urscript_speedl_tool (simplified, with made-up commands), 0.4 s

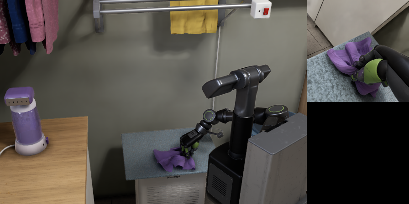R 159 1104 1418, -5 100 -2, -93 -5 -36, 0, tips 16 41 113, 27 57 111, 7 56 115, -12 47 61, -25 44 55. Camera 1149, 0 50 87, 100 1 0

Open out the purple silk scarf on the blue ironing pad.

speedl(in_tool([-0.009, -0.023, -0.049, 0.00, 0.00, 0.06]), a=5)
rq_move(255)
set_thumb([0.002, 0.006, -0.001])
set_index([0.000, -0.004, 0.000])
set_middle([-0.003, -0.005, -0.001])
set_ring([0.000, 0.000, -0.006])
set_little([-0.001, 0.000, -0.003])
